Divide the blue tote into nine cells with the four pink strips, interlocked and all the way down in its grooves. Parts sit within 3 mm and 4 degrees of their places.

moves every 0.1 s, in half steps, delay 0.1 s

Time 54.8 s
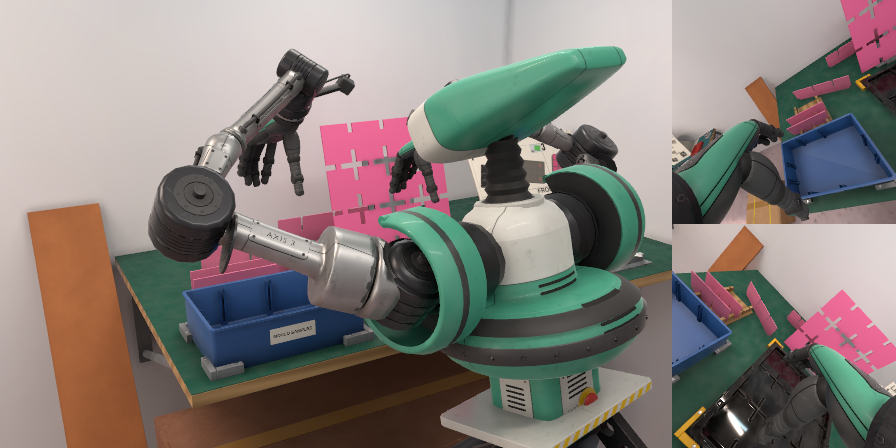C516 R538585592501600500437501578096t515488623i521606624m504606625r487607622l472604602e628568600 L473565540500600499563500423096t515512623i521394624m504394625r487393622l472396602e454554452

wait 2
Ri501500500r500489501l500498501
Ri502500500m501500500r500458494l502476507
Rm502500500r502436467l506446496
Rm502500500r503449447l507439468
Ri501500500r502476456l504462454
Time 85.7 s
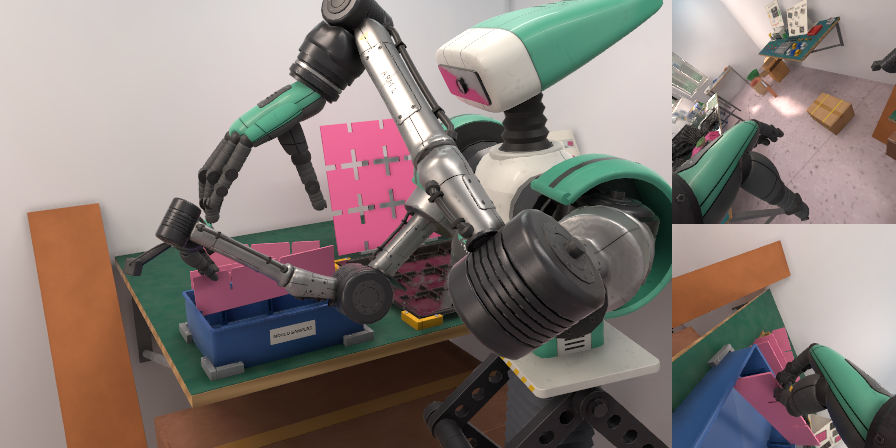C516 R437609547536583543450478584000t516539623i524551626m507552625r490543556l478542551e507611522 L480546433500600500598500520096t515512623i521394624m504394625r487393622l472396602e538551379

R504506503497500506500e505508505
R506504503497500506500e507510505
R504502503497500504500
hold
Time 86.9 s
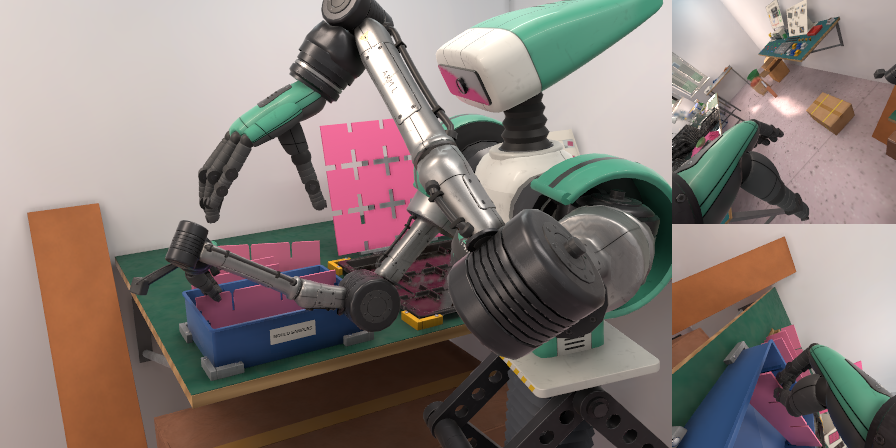C516 R438621548533585541452478585000t516539623i524551626m507552625r490543556l478542551e510616526 L480546433500600500598500520096t515512623i521394624m504394625r487393622l472396602e538551379

R498528500500500498500e502506511
R498518500e501504506
R498512500e501502504
R500508500498500500500
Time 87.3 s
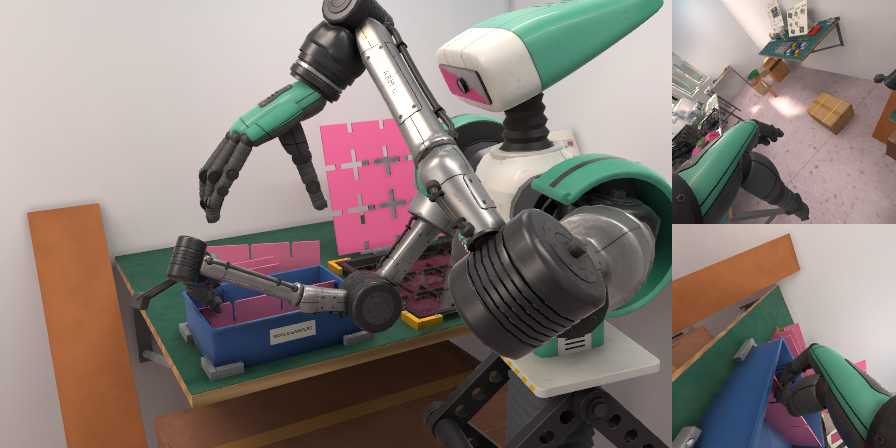C516 R438626548533585541452478585000t515539623i524551626m507552625r490543556l478542551e511617529 L481546433500600500598500520096t515512623i521394624m504394625r487393622l472396602e538551379

R500508500
hold
hold
R500502500500500500500t500519493i497489496m499491496
R500496500t500506498i499496499m500497499
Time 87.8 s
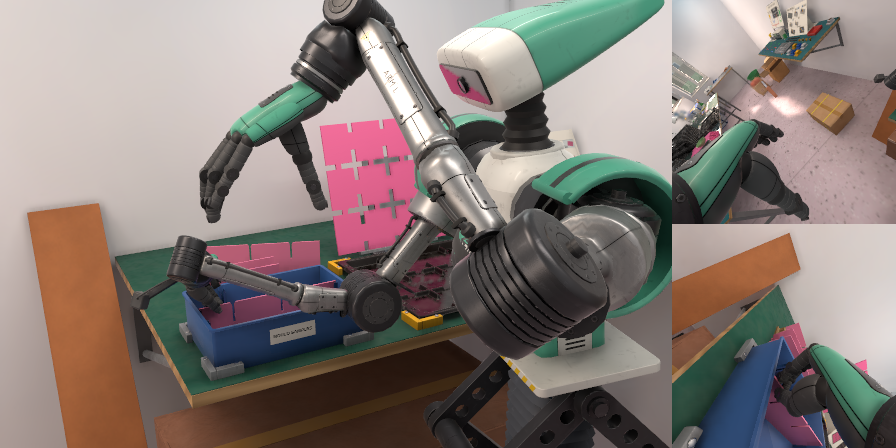C516 R438626548533585540452478585000t515539623i524551626m507553625r490543556l478542551e511617529 L481546433500600500598500520096t515512623i521394624m504394625r487393622l472396602e538551379

R500494500t500499500i499500500m500501500
R500494500i500501500
R500488498t499499499i500502500m500502499e500496490
R500480498t499499499i500504500m500503499e498494488
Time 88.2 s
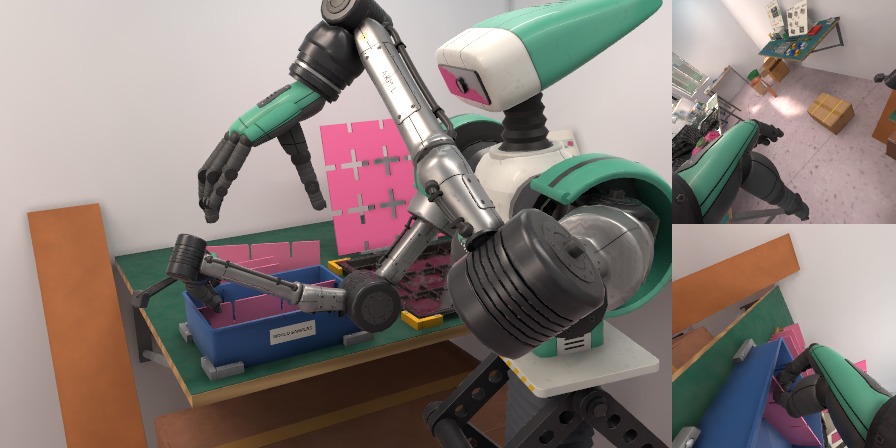C516 R438625548533585541452478585001t516536624i524551626m507554625r490543556l478542551e511617529 L480546433500600500598500520096t515512623i521394624m504394625r487393622l472396602e538551379

R500472498t499496500i500508500m500507500r500499501l500499501e496492489
R500470500t500488500i500518498m500512500r500499502l500500503e496492489
R500482500t500485501i500520498m500514501r500500505l500499504
R502494500t500490501i500514499r500499504l501498506
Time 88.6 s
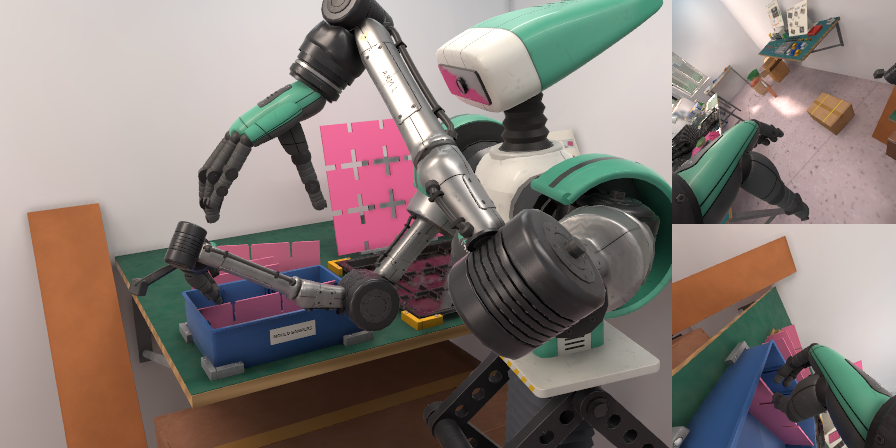C516 R438619547533585540452478585019t515529624i524562625m507563625r490542557l478541553e510616526 L480546433500600500598500520096t515512623i521394624m504394625r487393622l472396602e538551379

Rt500497501i500505501r500499507
Rt500501500l501500502
R500498500r500499504l501500502
R500490500r500500502e500490498 L502490500e495498503
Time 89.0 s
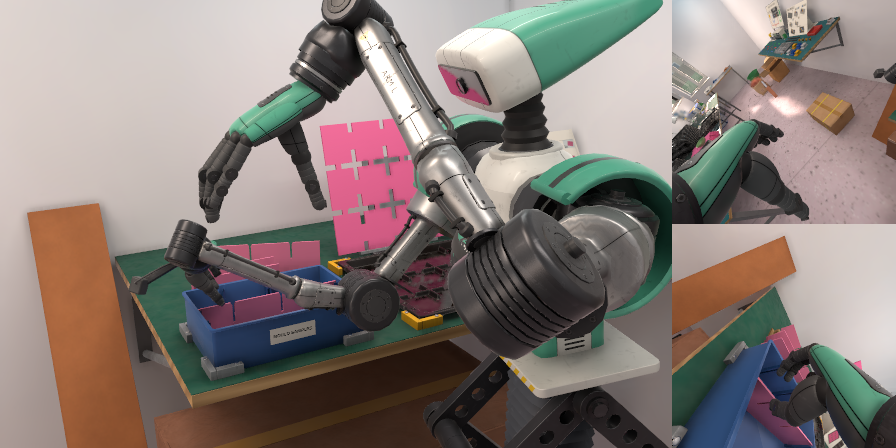C516 R438619547533585540452478585033t515523624i524571626m507571625r490541564l478540557e510616526 L480546433500600500598500520096t515512623i521394624m504394625r487393622l472396602e538551379

R500476500e503474496 L502476500e495490507
R500462500500500502500l500499501e505456497 L504462501500500502500e499474508
R502452502e505448497 L504452501e503462507
R502446500e503446496 L504448503e501456508
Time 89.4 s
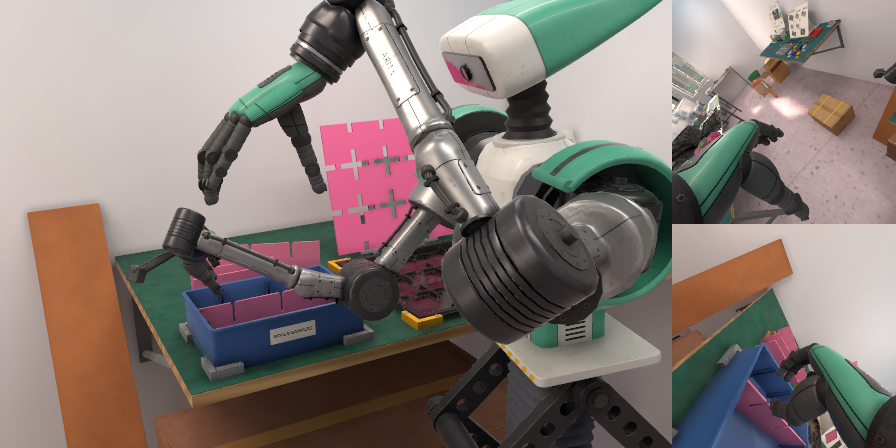C516 R437613547532586540452478585032t515523624i524571626m507571625r490541566l479539559e510611525 L481539433499600500598501520096t515512623i521394624m504394625r487393622l472396602e537548381

R502454500e502450498 L502454502e501460508
R500462500e504452501 L498460500e503462505
R500460500e504452501 L496460499e503460505
R500458500e504452499 L498458500e503460505
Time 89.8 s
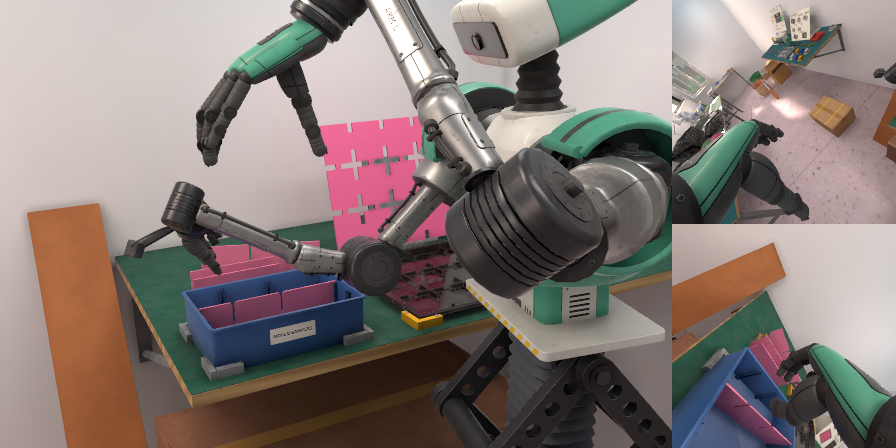C516 R438603547532586540452478585032t515523624i524571626m507571625r490541566l478539560e511599525 L481529433499600500598501520096t515512623i521394624m504394625r487393622l472396602e537539382

R500460500e504452499 L500460500e503462505
R500462500e504452501 L500462500e504462503
R500462500e504452501 L500462500e504462503
R500462500e504452501 L500460500e504460503
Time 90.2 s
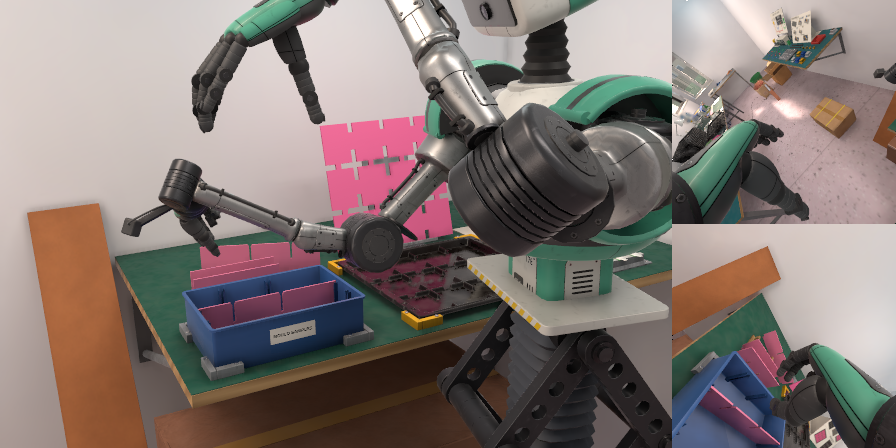C516 R438594547532586540452478585032t515523624i524571626m507571625r490541566l478539560e511589525 L481520433499600500598501520096t515512623i521394624m504394625r487393622l472396602e538530383

R500462500e504452501 L498462500e504460503
R500470500e504454501 L498470500e506464499
R500484500500500498500e504470501 L500484500500500498500e504478499
hold
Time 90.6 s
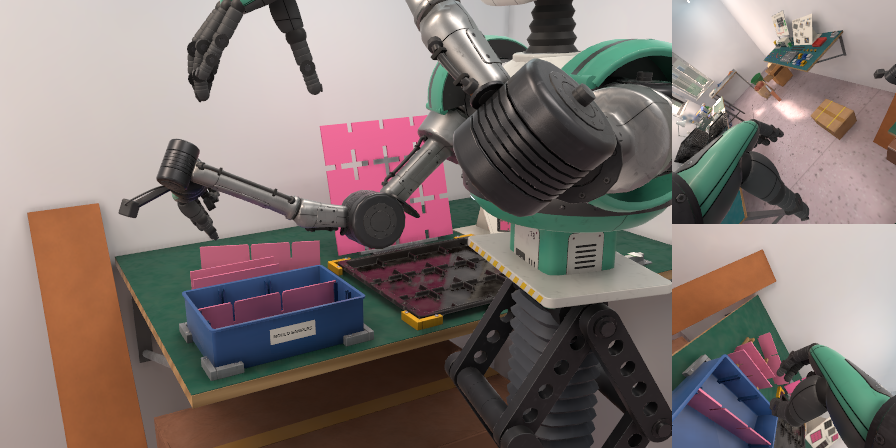C516 R438587547533585540452478585032t515523624i524571626m507571625r490541566l478539560e512578525 L480513433499600500598501520096t515512623i521394624m504394625r487393622l472396602e539522383

hold
hold
hold
hold
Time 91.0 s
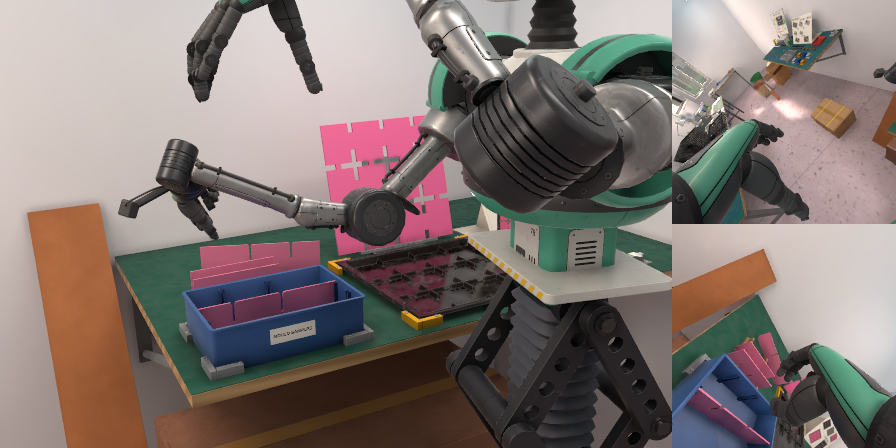C516 R438587547533585541452478585032t515523624i524571626m507571625r490541566l478539560e512577525 L480513433500600500598500520096t515512623i521394624m504394625r487393622l472396602e539521383

R503508507e500506512
R502520514e501514529
R503532529e503520545
R505536545e508524554
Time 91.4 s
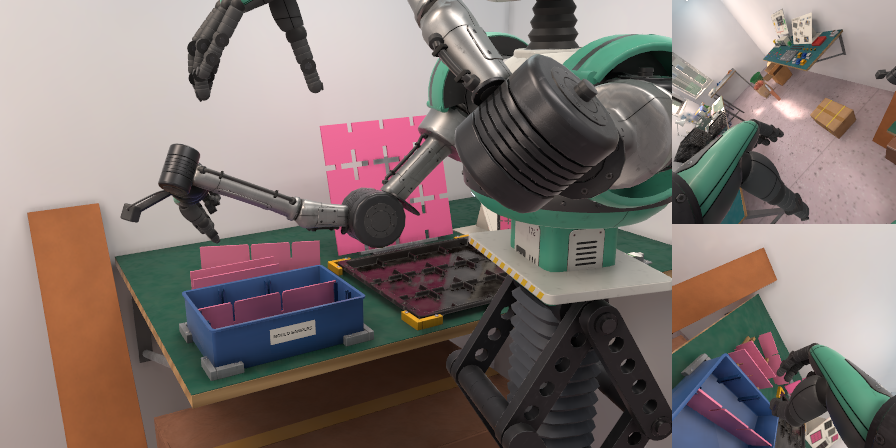C516 R438590549533585541452478585032t515523624i524571626m507571625r490541566l478539560e512579528 L481513433500600500598500520096t515512623i521394624m504394625r487393622l472396602e539521383

R508538566e513528555
R509538582
R511532593
R511526597500502502500e521522556
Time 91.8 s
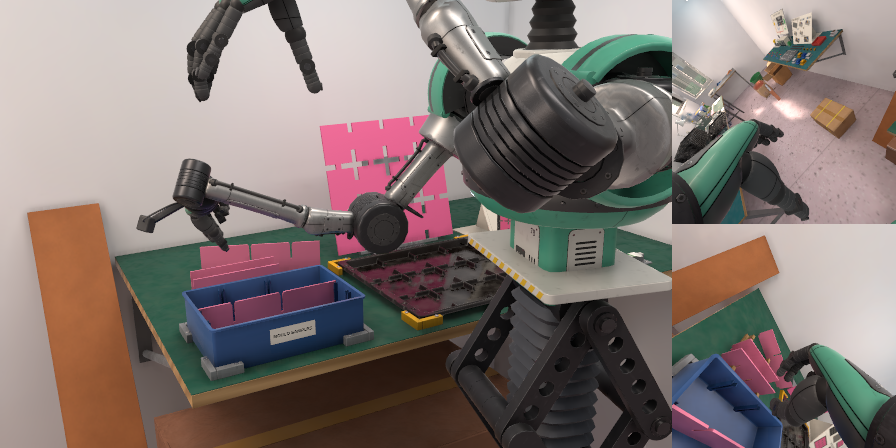C516 R439598565533585541452478585032t515523624i524571626m507571625r490541566l478539560e515584539 L480513433500600500598500520096t515512623i521394624m504394625r487393622l472396602e539521383

R512524599495506507500e519518558
R512522601490512513500
R512518603487514516500
R512514603487516518500
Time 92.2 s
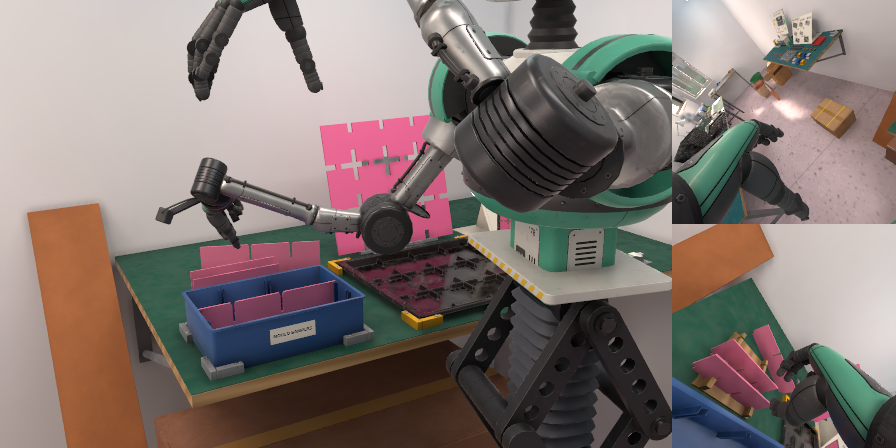C516 R442604586530589534458480589032t515523624i524571626m507571625r490541566l478539560e519588551 L480513433500600500598500520096t515512623i521394624m504394625r487393622l472396602e539521383

R514514602487516518500
R514514602489516518500
R514514602491518521500
R514512602491518521500e504498525
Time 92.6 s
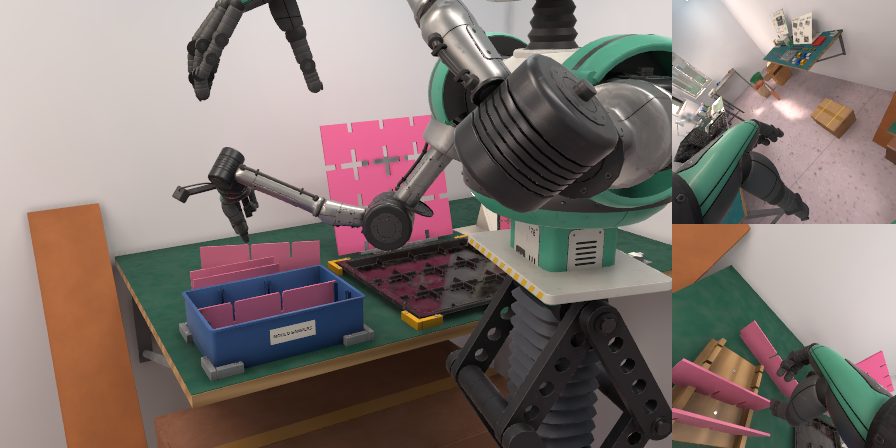C516 R444607608521595522472484595032t515523624i524571626m507571625r490541566l478539560e522589558 L480513433500600500598500520096t515512623i521394624m504394625r487393622l472396602e539521383

R514514602491516521500
R512514599491516521500
R513516595493516519500
R512518587495514517500
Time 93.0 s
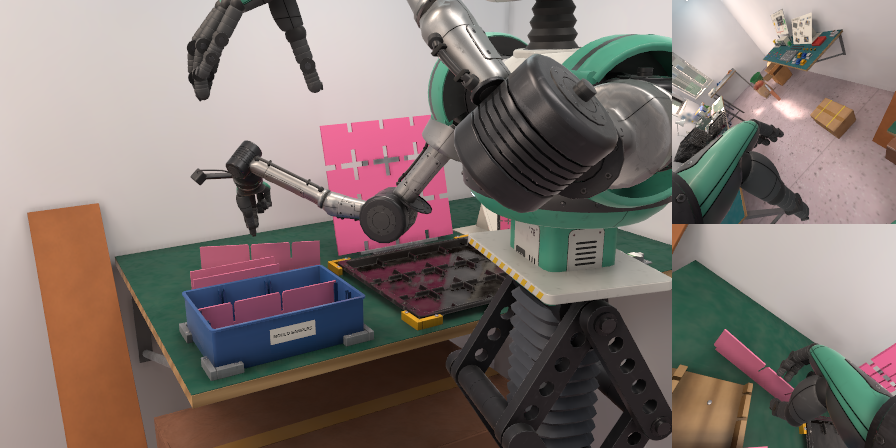C516 R447611630508599512487489598032t515523624i524571626m507571625r490541566l478539560e522588565 L480513433500600500598500520096t515512623i521394624m504394625r487393622l472396602e539521383

R510526564497510516500
R505534541498506510500
R503530521499504504500
R501522506
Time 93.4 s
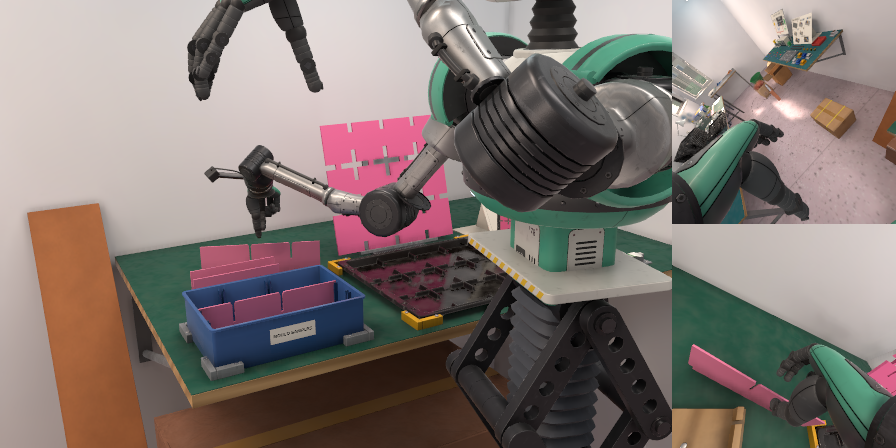C516 R448617642500600509494491599032t515523624i524571626m507571625r490541566l478539560e523587570 L481513433500600500598500520096t515512623i521394624m504394625r487393622l472396602e539521383

R500512500
hold
hold
R500508500502498502500t500502500i500496500m499497500
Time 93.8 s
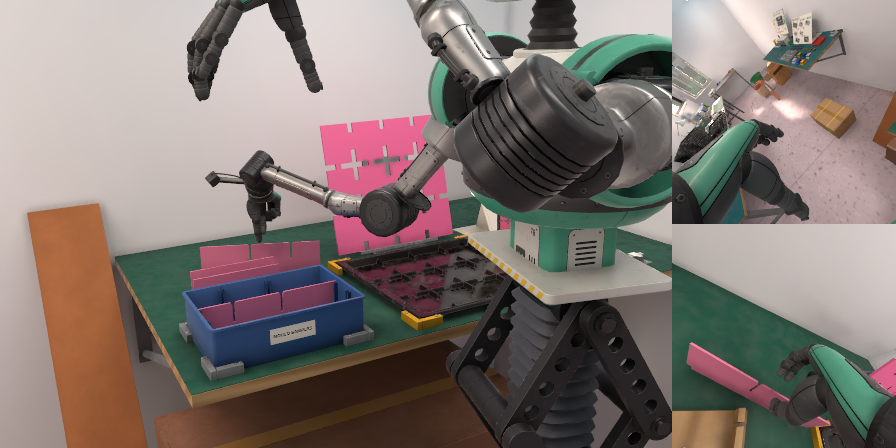C516 R448619642500600510495490599032t515523624i524571626m507571625r490541566l478539560e523587570 L480513433500600500598500520096t515512623i521394624m504394625r487393622l472396602e539521383

R498516500t500504500i500494500m499495500
R498524500t500504500i500494500m500495500
R498530500t500504500i500494500m500495500
R500530500t500504500i500494500m500495500
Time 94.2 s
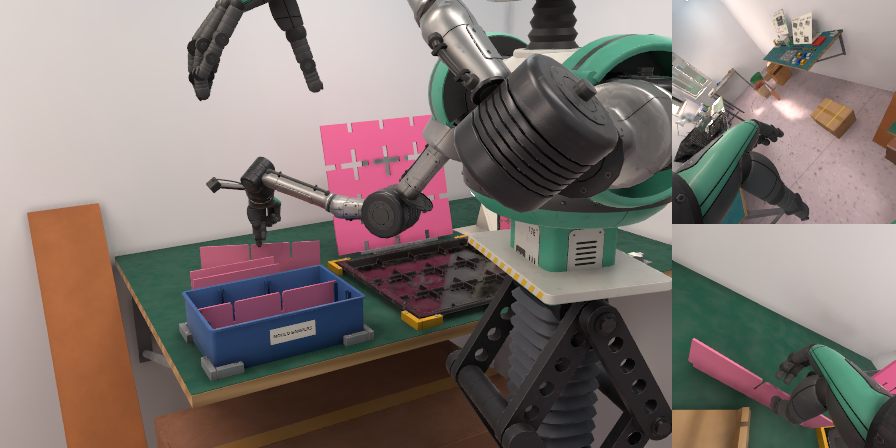C516 R448623642499599510494490599023t515527624i524565626m506566625r490541566l478539560e524588570 L480513433500600500598500520096t515512623i521394624m504394625r487393622l472396602e539521383

R500526500t500504500i500494500m500495500
R500518502t500504500i500494500m500495500
R500510500t500504500i500494500m500495500
R500504500t500504500i500493500m500495500
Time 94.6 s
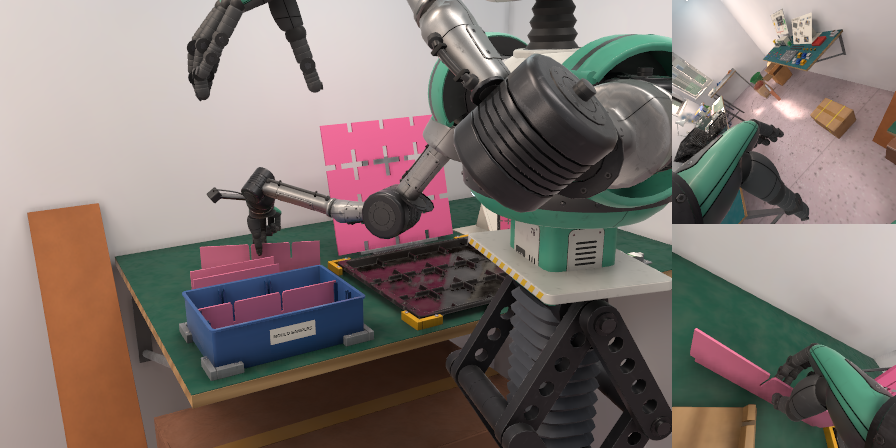C516 R447628643499599510494490599012t515531624i524558626m506560626r490541566l478539560e524588570 L480513433500600500598500520096t515512623i521394624m504394625r487393622l472396602e539521383

Rt500504500i499494499m500495500
Rt500504500m500495500
Rt500504500m500495499
Rt500501499m500499499
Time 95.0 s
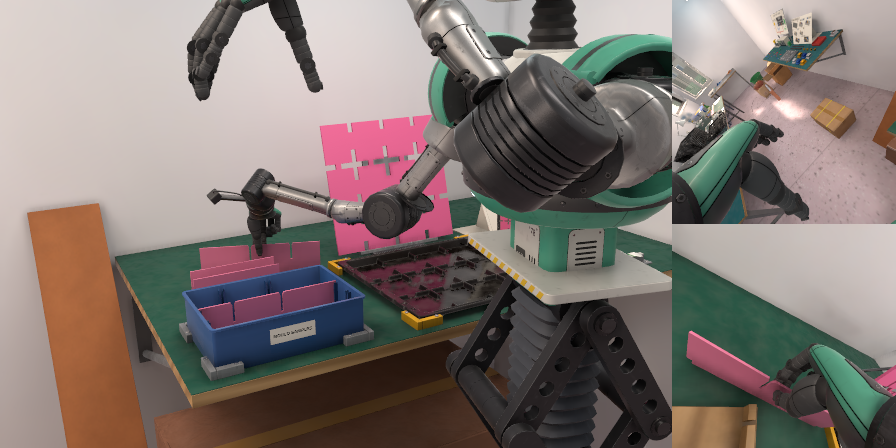C516 R447629643498599510494490599002t515535624i524552625m506554626r490541566l478539560e524588570 L480513433500600500598500520096t515512623i521394624m504394625r487393622l472396602e539521383

Rt500506498i499496499m500498498r500500499l501501499
Rt501511496i499494498m500496497r500500497l501500497
Rt501512496i498493497m499495497
Rt501512496m499494497r500500497l501500497
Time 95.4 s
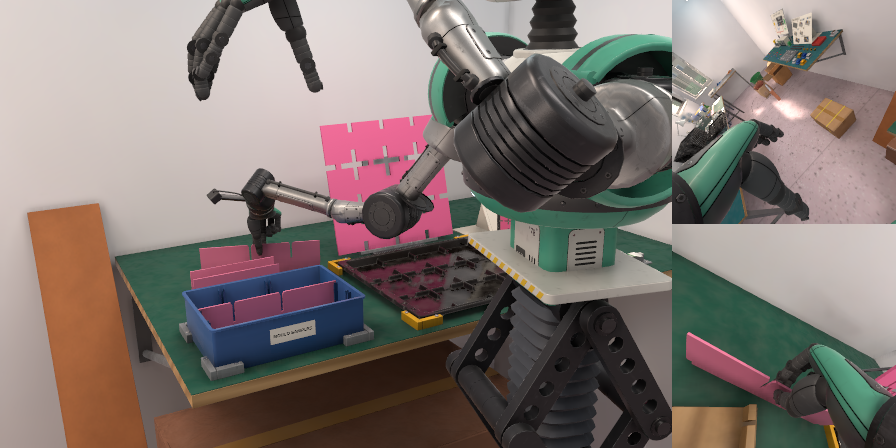C516 R447629643498599510494490599000t515537624i524551625m507553624r490541564l479539558e524588570 L480513433500600500598500520096t515512623i521394624m504394625r487393622l472396602e539521383

Rm499495498r500500497l501501497
hold
Rr500500497l500500498
R502496500l500500498
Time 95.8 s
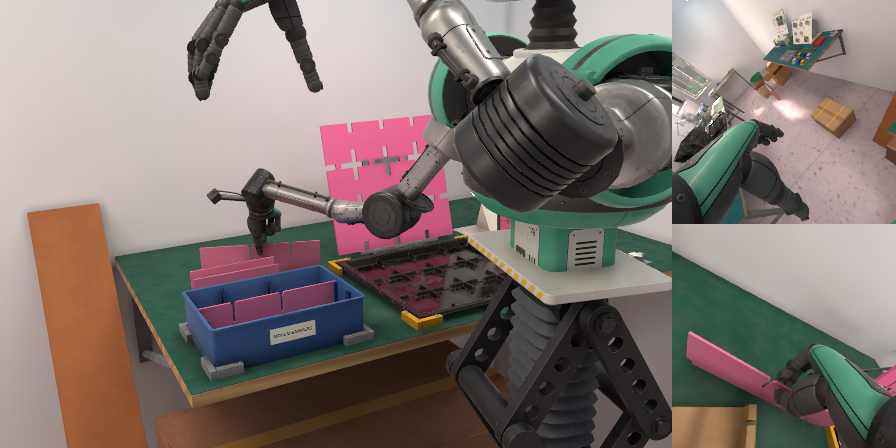C516 R447629643498599510494490599000t515537624i523551625m506552624r490540561l479540554e524588570 L480513433500600500598500520096t515512623i521394624m504394625r487393622l472396602e539521383

R502486500r500501497l500500498
R500472500
R500452500
R500434500r500501498l500501499
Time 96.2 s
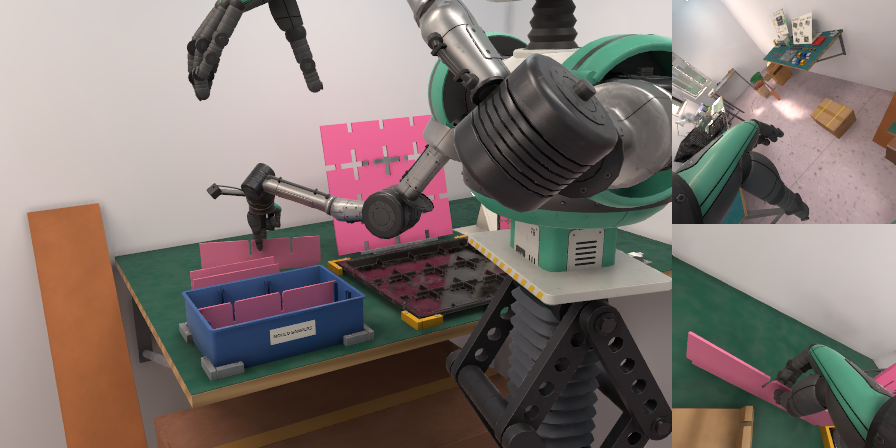C516 R448625643498599510494490599000t515537624i523551625m506552624r490541558l479540552e524588570 L480513433500600500598500520096t515512623i521394624m504394625r487393622l472396602e539521383

R500414500
R500402498500498500500
R502398490500490500500r499501499l500501499
R505406479498478500500
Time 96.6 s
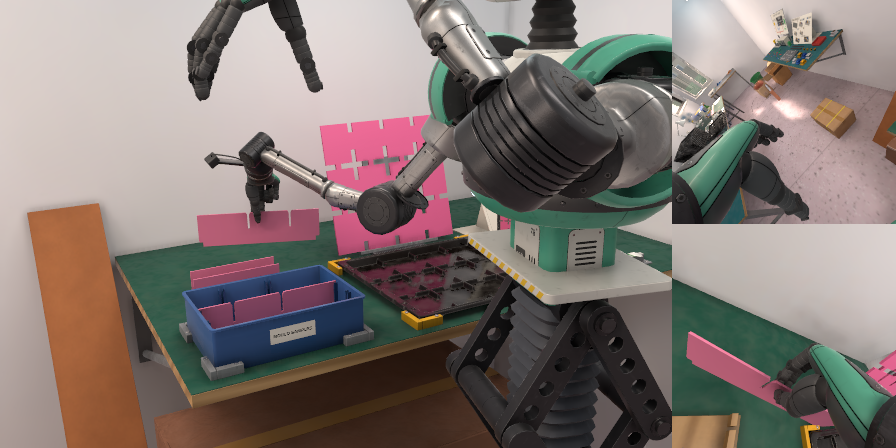C516 R448606642498599511493489599000t515537624i523551625m506552624r490542556l479541551e522586571 L480513433500600500598500520096t515512623i521394624m504394625r487393622l472396602e539521383

R510436463498460500500
R513468447498444500500e543530495
R516488440498438500500e554534494
R516496440498436500500
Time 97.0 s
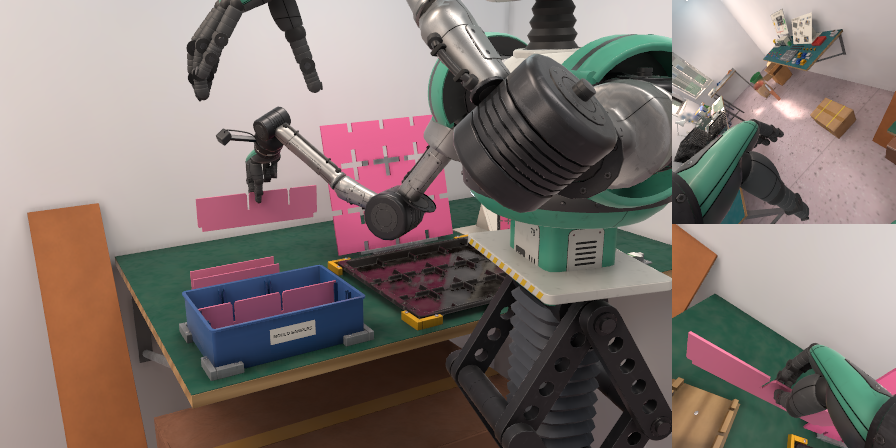C516 R450594633495599509461490592000t515537624i523551625m506552624r490543556l478542551e525589570 L480513433500600500598500520096t515512623i521394624m504394625r487393622l472396602e539521383

R516502440498436500500
R514502439498436500500
R514502439498436500500
R514502439498436500500
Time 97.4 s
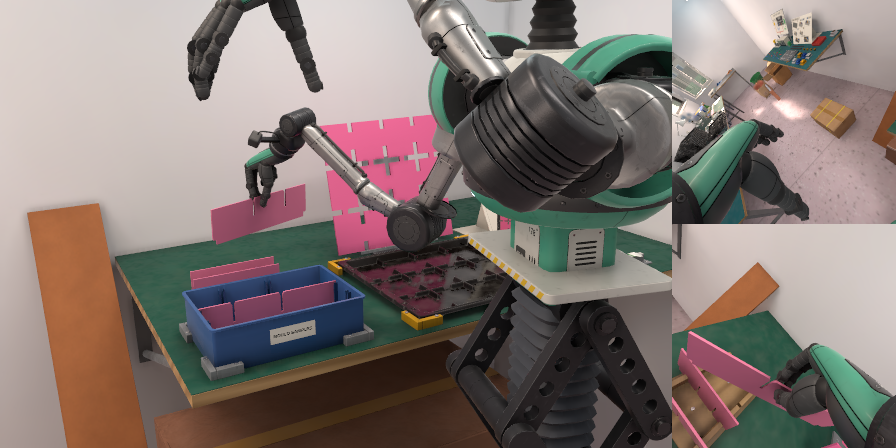C516 R453593620492600506423490563000t515537624i523551625m506552624r490543556l478542551e536594569 L480513433500600500598500520096t515512623i521394624m504394625r487393622l472396602e539521383

R514502439498436500500
R514502439496434499500
R516502440496434499500
R513502441498436500500
